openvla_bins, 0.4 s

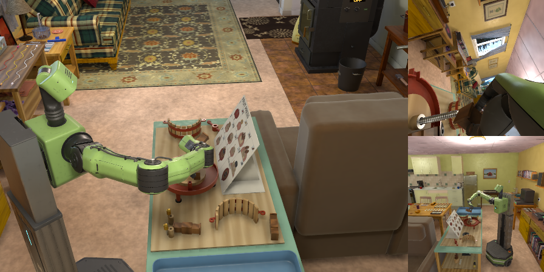R -48 58 1736, 20 18 96, -77 -58 27, 10, tips 15 29 123, 15 65 125, 7 44 63, -10 43 56. Base. Camera 1292, -1 -82 -57

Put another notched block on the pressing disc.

90 143 129 107 93 125 0 128 128 128 128 128 128 128 128 128 128 128 128 128 128 128
